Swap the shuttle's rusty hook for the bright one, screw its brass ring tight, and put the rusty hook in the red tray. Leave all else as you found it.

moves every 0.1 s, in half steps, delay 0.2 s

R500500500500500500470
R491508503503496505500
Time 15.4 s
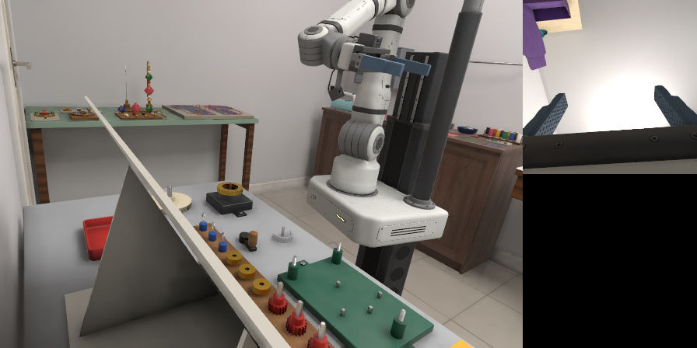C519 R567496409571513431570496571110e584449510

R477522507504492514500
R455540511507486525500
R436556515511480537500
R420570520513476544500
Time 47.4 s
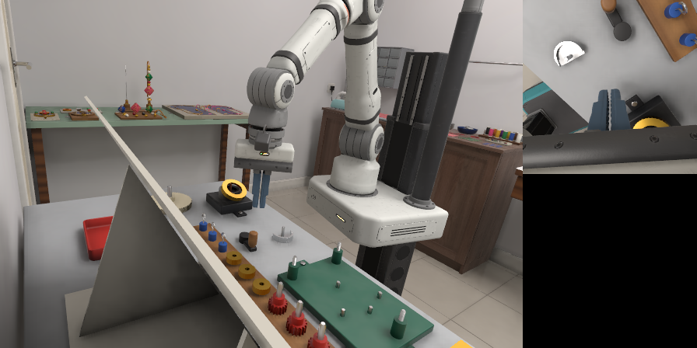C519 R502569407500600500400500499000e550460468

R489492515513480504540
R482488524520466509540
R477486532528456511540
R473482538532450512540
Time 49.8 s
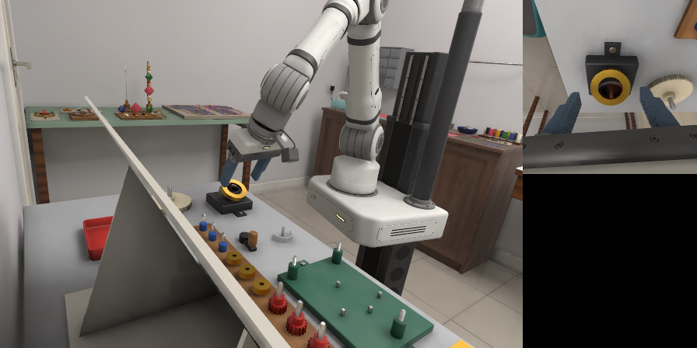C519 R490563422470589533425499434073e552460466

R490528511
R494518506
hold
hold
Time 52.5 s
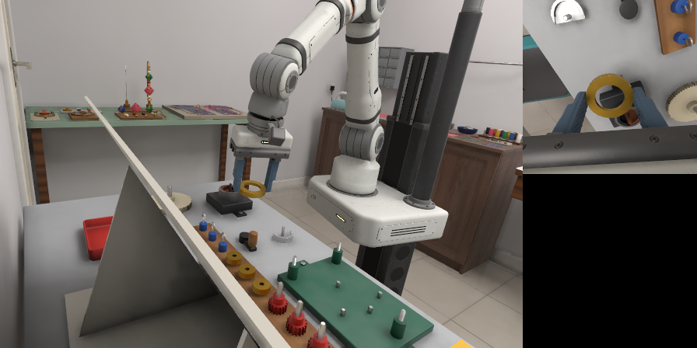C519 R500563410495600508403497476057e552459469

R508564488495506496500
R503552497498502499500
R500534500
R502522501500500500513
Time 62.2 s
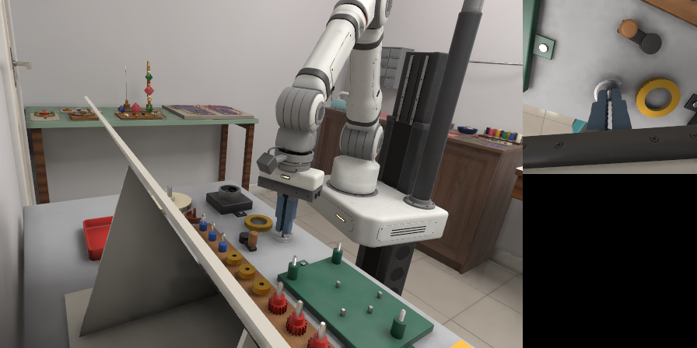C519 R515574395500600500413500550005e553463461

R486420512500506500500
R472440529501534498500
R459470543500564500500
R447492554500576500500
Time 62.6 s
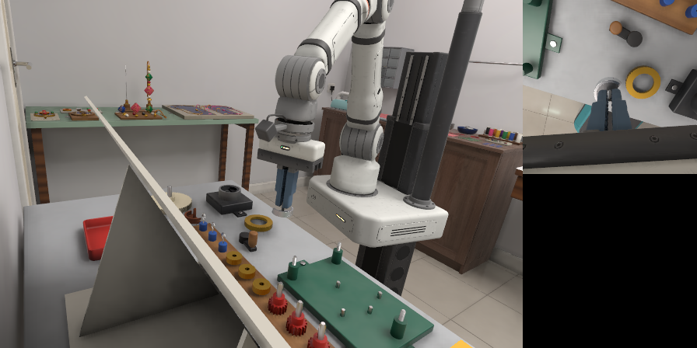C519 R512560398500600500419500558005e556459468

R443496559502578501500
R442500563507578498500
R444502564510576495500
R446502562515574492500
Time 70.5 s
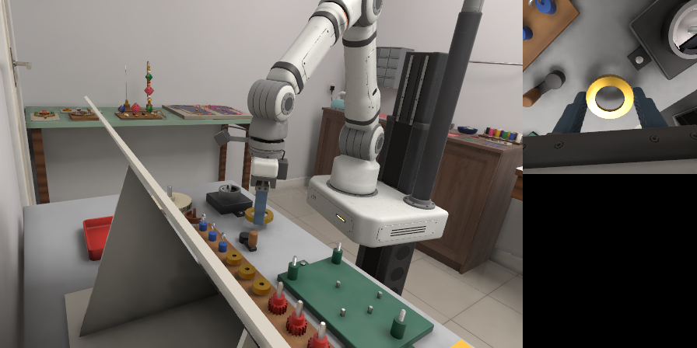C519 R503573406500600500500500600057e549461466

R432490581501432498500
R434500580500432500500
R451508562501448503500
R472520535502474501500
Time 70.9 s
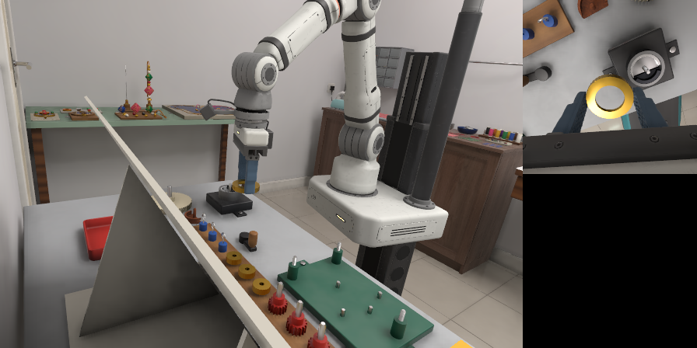C519 R493563418501600499467501595057e549458475

R490524511502492501500
R497514503
hold
hold
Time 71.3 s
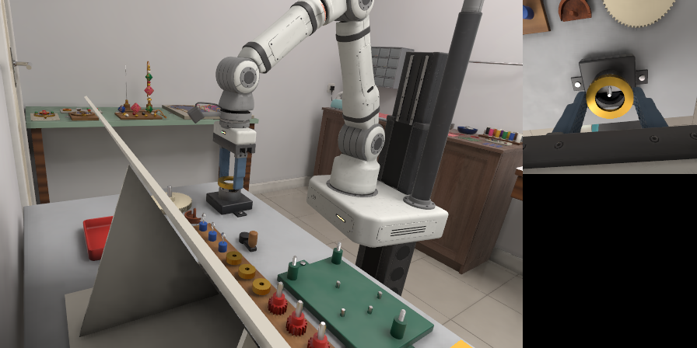C519 R485567427500600500446500584057e546459477

hold
R501502498
R501506498
R501508498
R502506501
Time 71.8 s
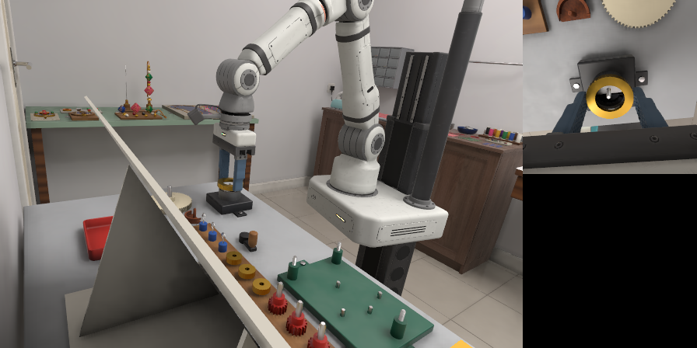C519 R485567427500600500446500584057e545459477

R500506500
R500504500500508500500
R500502500500544500500
R500500500500584500500
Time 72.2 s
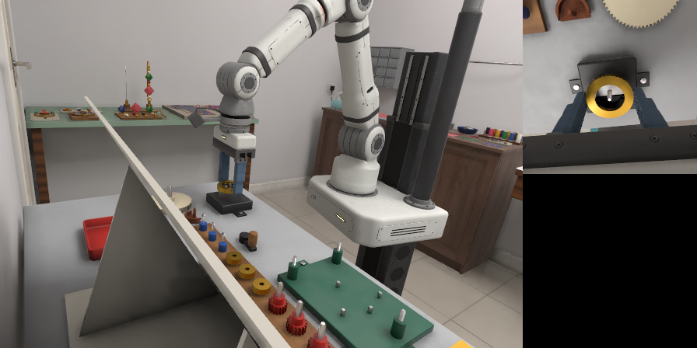C519 R486569426500600500446500584057e545459476

R500500500500602500500
R500500500500606500500
R500500500500606500500
R500500500499608502500
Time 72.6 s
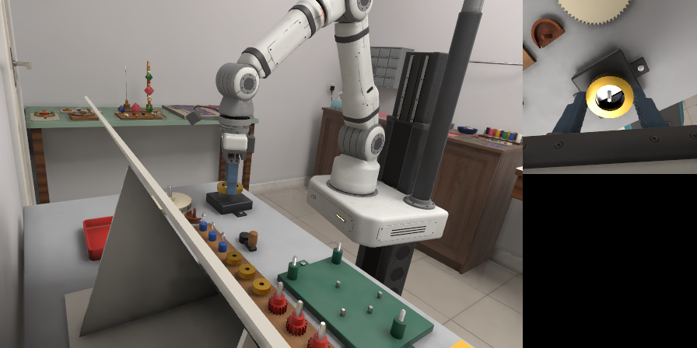C519 R486569426500600500494500600057e545459476

R500500500499608502500
R500500500500606500500
R500500500500606500500
R499500502500608500500
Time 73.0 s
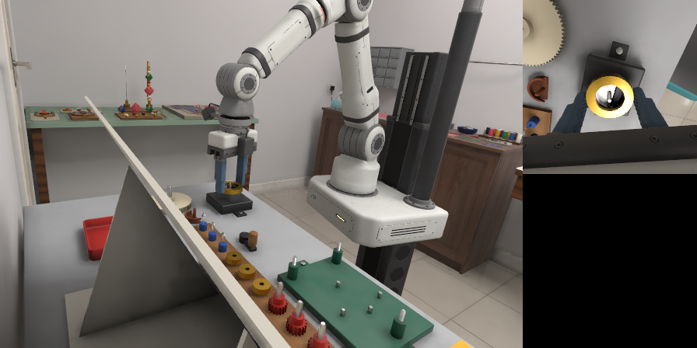C519 R486569426500600500574500567057e545459476

R502500501500608500500
R502500501500606500500
R502500501502606501500
R502500501502600501500
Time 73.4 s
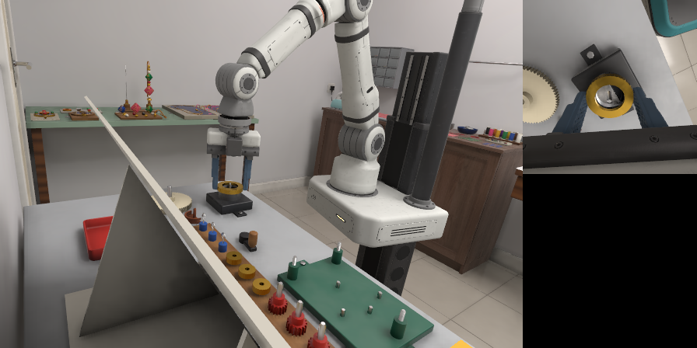C519 R485569426500600500600500495057e545459476

R502500501500564500500
hold
hold
R502500501502500501500
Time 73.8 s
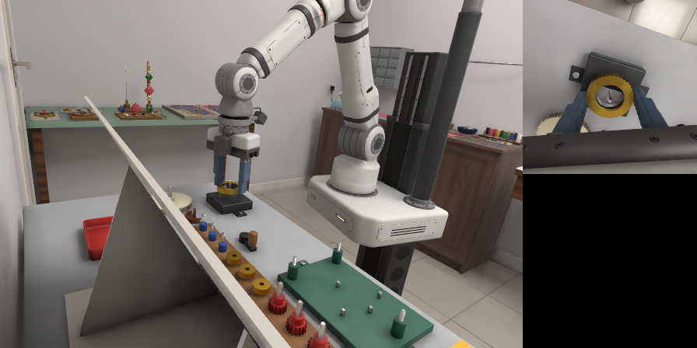C519 R485569426500600500582500442057e545459476

hold
hold
R502500501500498500510
R502500501500498500509
hold
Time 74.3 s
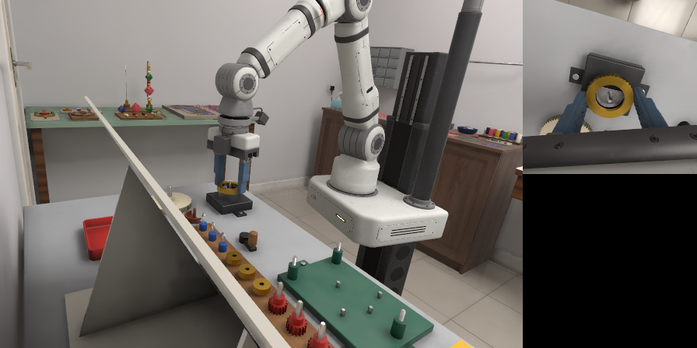C519 R485569426500600500580499441057e545459476

R500500500
R500500500500492500500
R500500500500454500500
R500500500500414500500
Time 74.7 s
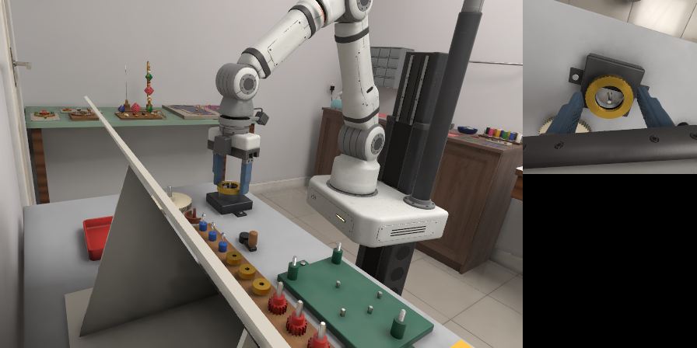C519 R486569426500600500582500443067e545459476

R500500500500392500500
R500500500500388500500
R500500500500388500500
R500500500500388500500
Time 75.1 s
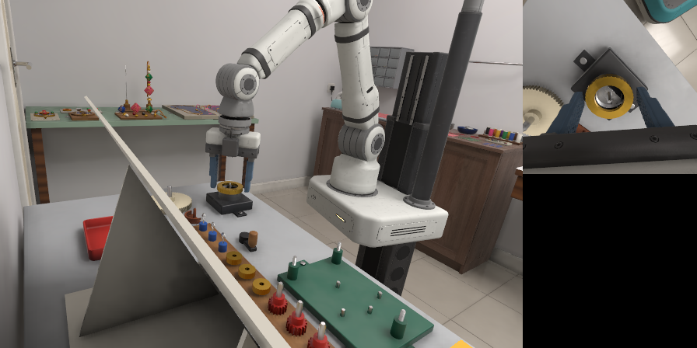C519 R486569426500600500599500511066e545459476

R500498500500388500500
R500498500500388500500
R500500500501388498500
R500500500501388498500
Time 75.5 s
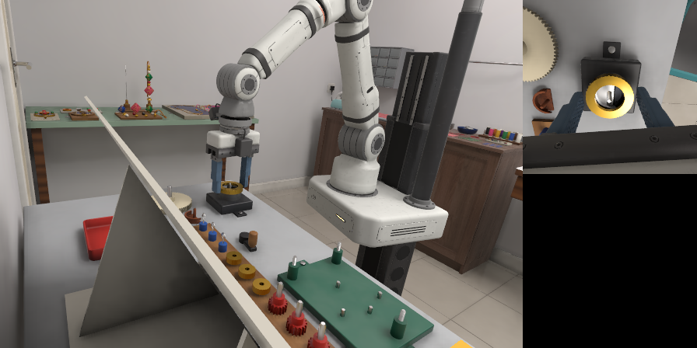C519 R486569426499600500559500581066e545459476

R500500500500390500500
R501500503500390500500
R502500501501388498500
R500500500501388498500
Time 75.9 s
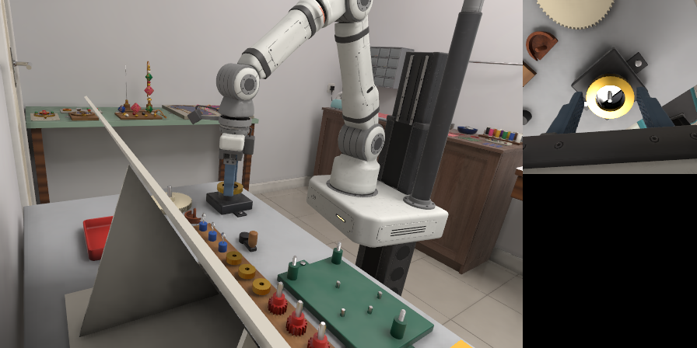C519 R486569426500600500481500598066e545459476

R500500500500388500500
R500500500498388499500
R500498500500388500500
R500498500500388500500
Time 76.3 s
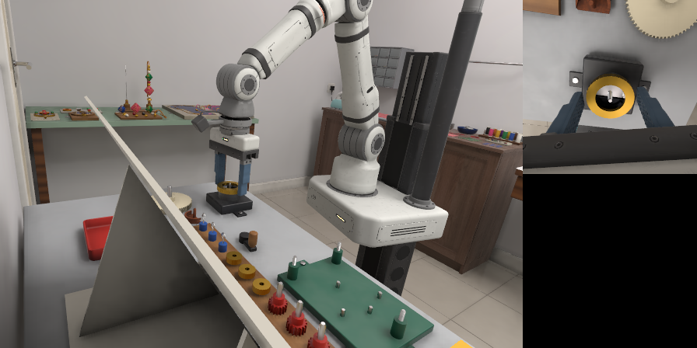C519 R486569426500600500414500552066e545459476

R500500500500388500500
R500500500500388500500
R500500500500388500500
R500500500500388500500
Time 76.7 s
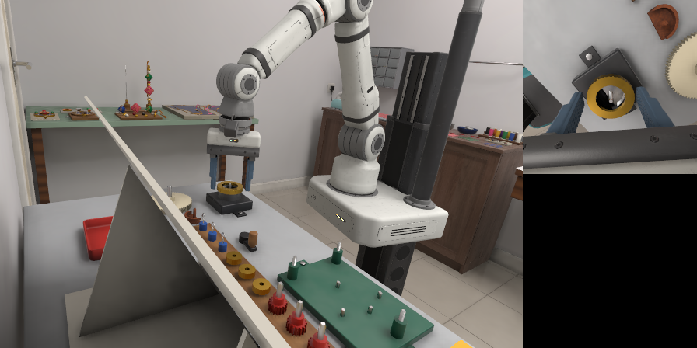C519 R486569426500600500404500472066e545459476

R500500500500388500500
R500500500500388500500
R500498500500388500500
R500500500500390500500
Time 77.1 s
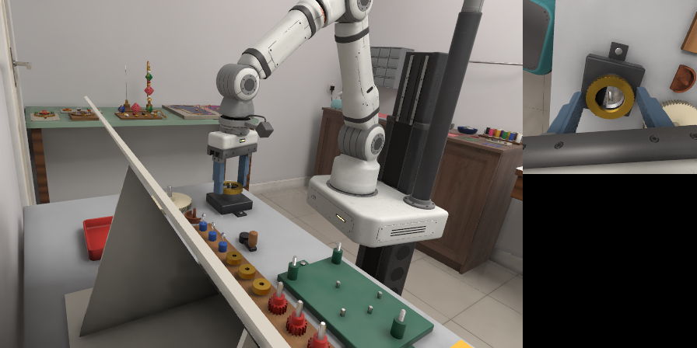C519 R486569426500600500447500415066e545459476

R500500500500390500500
R502500501501396498500
R500498500500434500500
R500500500500476500500
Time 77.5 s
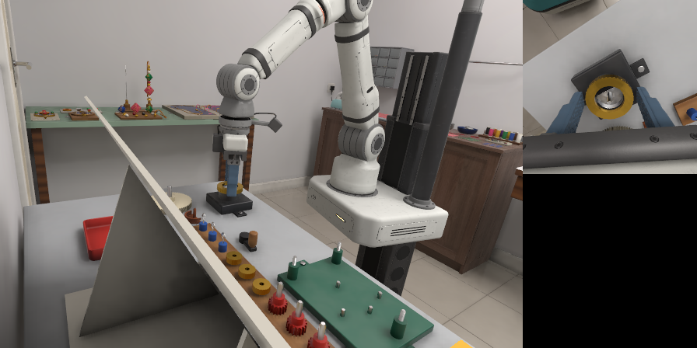C519 R486569426500600500534500406066e545459476

R500500500500496500500
R500500500500500500460
R500500500500500500460
R500500500500500500460
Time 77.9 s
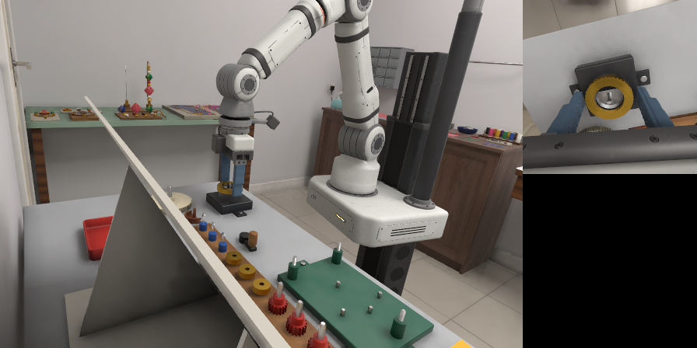C519 R486569426500600500544500410066e545459476

R500500500500500500460
R500500500500500500490
R500500500500500500490
R500500500500508500490
R500500500500546500500
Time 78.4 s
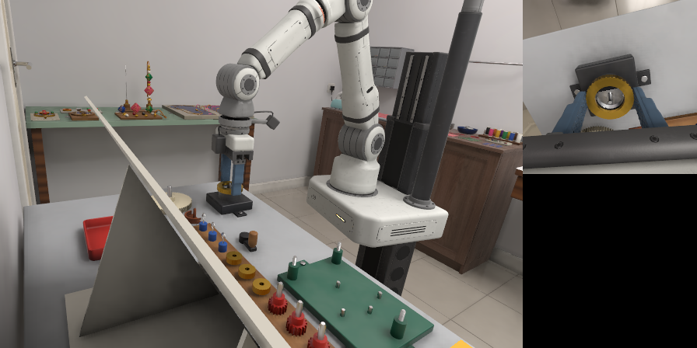C519 R486569426500600500545500410057e545459476

R500500500500588500500
R500500500500608500500
R500500500499612502500
R500500500499612502500
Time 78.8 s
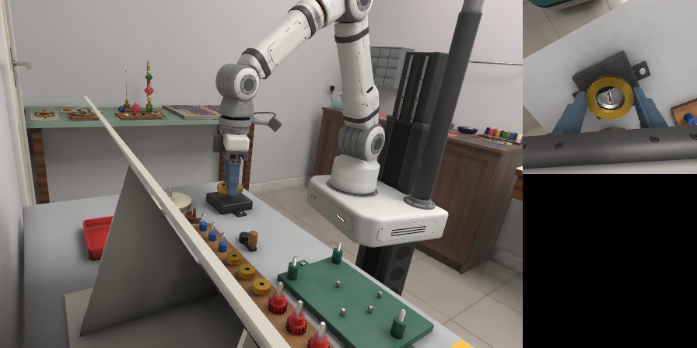C519 R486569426500600500503500400057e545459476

R500500500500612500500
R500500500500612500500
R500500500500612500500
R500500500500612500500
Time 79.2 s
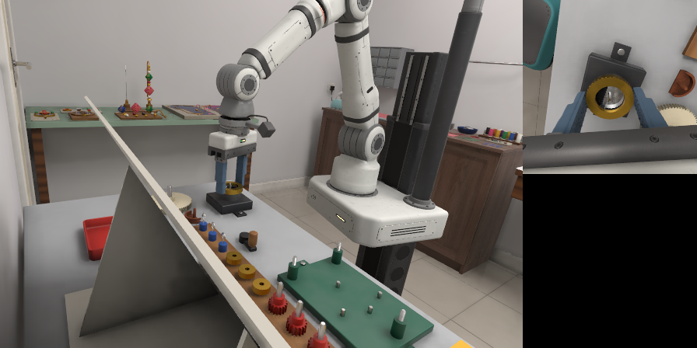C519 R486569426500600500436500423057e545459476

R502500501500612500500
R502500501500612500500
R502500501500612500500
R502500501500612500500
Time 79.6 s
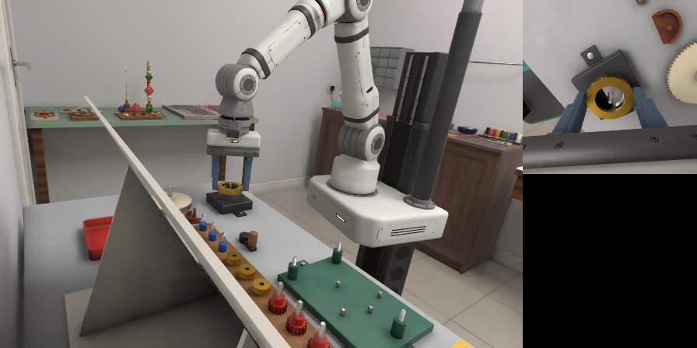C519 R485569426500600500400500506057e545459476

R502500501502612501500
R502500501502612501500
R502500501502612501500
R502500501500612500500
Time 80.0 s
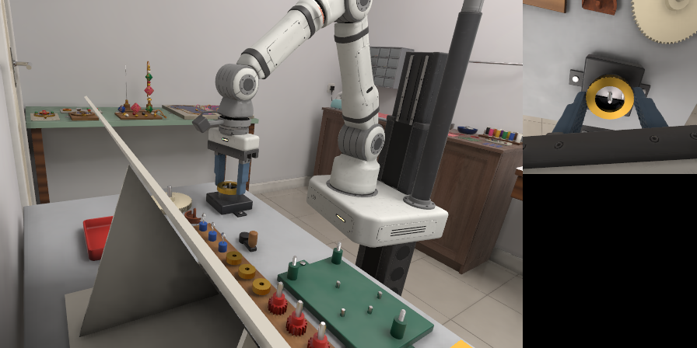C519 R485569426500600500437500578057e545459476

R502500501500612500500
R502500501502610501500
R502500501502610501500
R503500499500612500500
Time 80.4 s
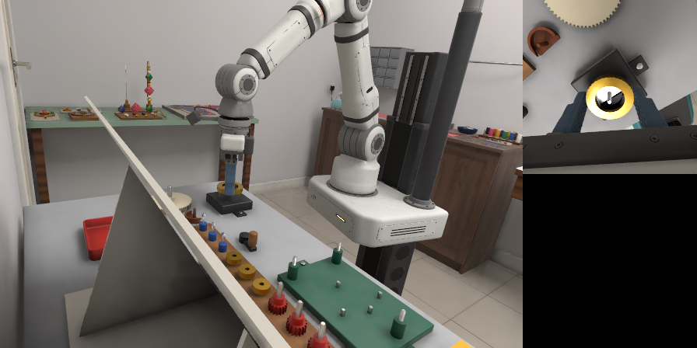C519 R485569426500600500515500599057e545459476

R503500499500612500500
R503500499500612500500
R503500499500612500500
R503500499500612500500
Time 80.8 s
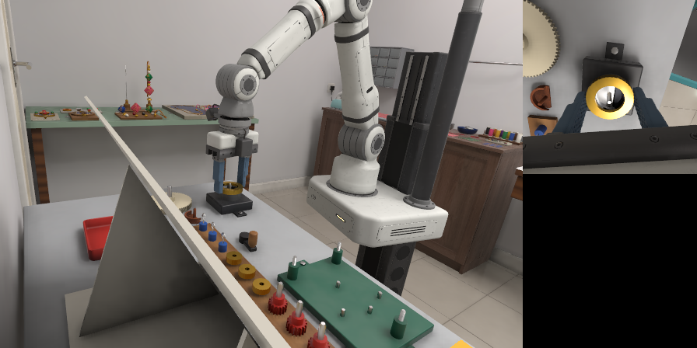C519 R485569427500600500583500556057e545459476

R503500499500612500500
R503500499500612500500
R501500498500604500500
R501500498500566500500
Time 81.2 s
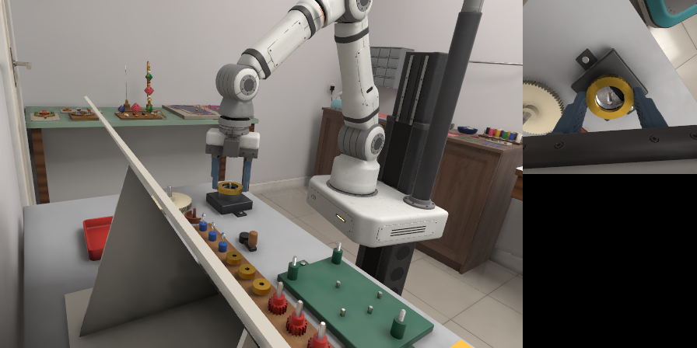C519 R486569427500600500597500477057e545459476

hold
R501500498499504502500
hold
hold
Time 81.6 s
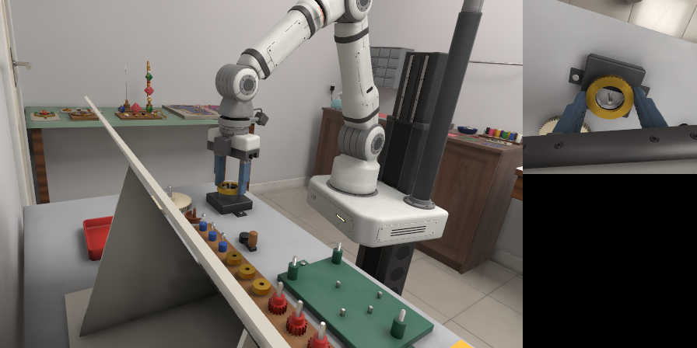C519 R486569427500600500581500441057e545459476

R501498498500500500510
R501498498500500500509
hold
R500500500
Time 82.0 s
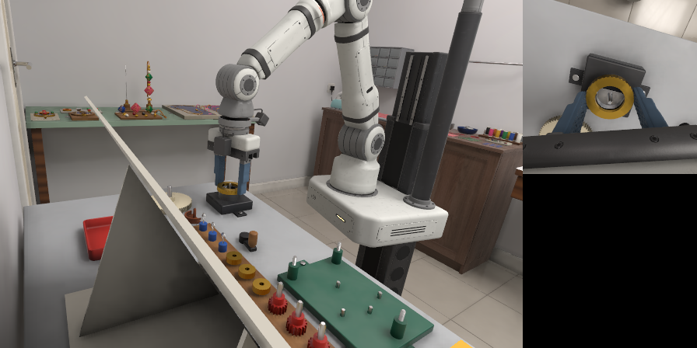C519 R486569426500600500580500441063e545459476

R499500502500492500500
R500500500500454500500
R500500500500412500500
R500500500500392500500
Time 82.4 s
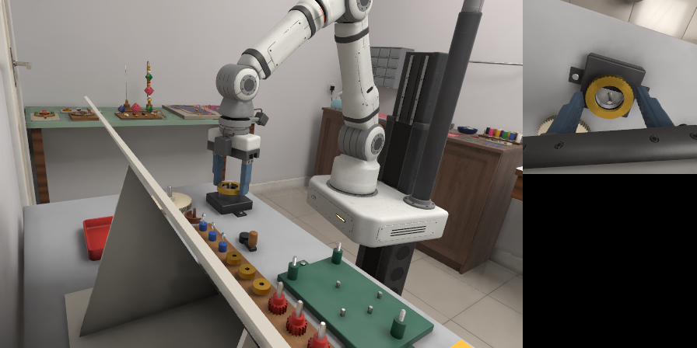C519 R486569426500600500588500452066e545459476

R500500500500388500500
R500498500501388498500
R502498501501388498500
R500500500500388500500
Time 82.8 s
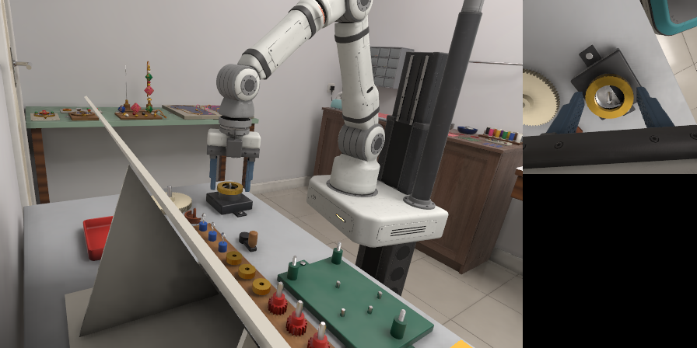C519 R486569426500600500595500531066e545459476

R500500500498388499500
R500500500501388498500
R499500502500388500500
R500500500500388500500
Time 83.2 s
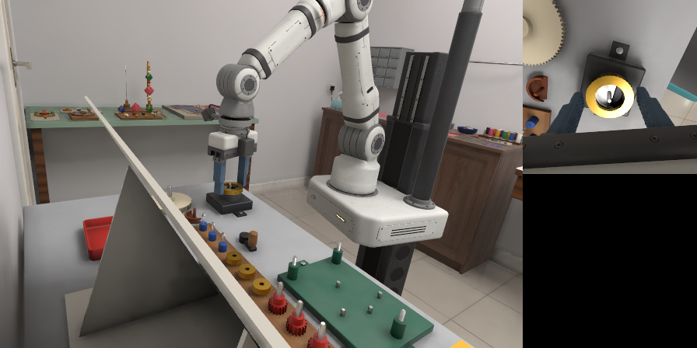C519 R486569426500600500541500591066e545459476

R500498500500388500500
R500500500501388498500
R500500500501388498500
R500500500500390500500
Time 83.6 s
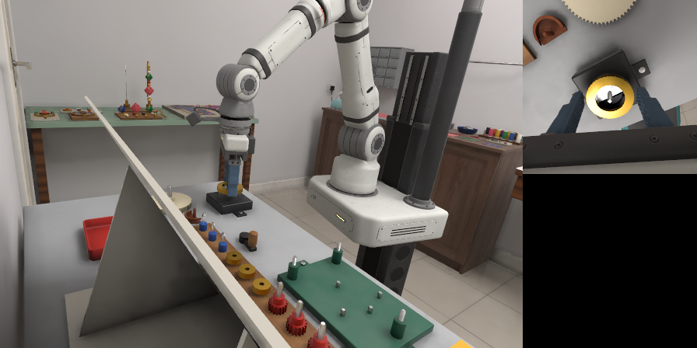C519 R486569426500600500470500595066e545459476

R500500500500390500500
R502500501500388500500
R500500500500388500500
R500498500500388500500
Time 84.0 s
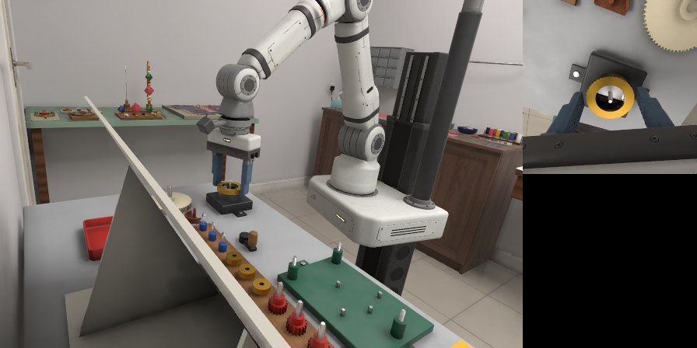C519 R486569426500600500410500543066e545459476

R500498500500388500500
R500500500501388498500
R500500500501388498500
R500500500500388500500
